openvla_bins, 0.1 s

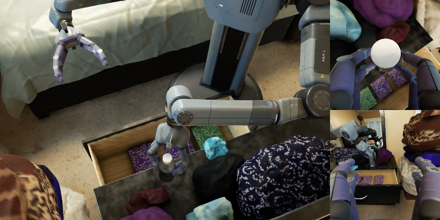R -308 -155 1291, 40 85 -35, -92 37 -15, 151, tips 22 -87 176, 22 87 176, -22 87 176, -22 -87 176. L 7 195 1235, -15 85 51, -97 -23 10, 43, tips 22 30 175, 22 -32 175, -22 -34 176, -22 31 175. Camera 1548, 1 -45 -89

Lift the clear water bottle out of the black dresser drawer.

128 128 128 128 128 128 255 128 128 128 128 128 128 128 128 128 128 128 128 128 128 128 128 128 128 47 128 128 128 128 128 128 128 128 128 128 128 128
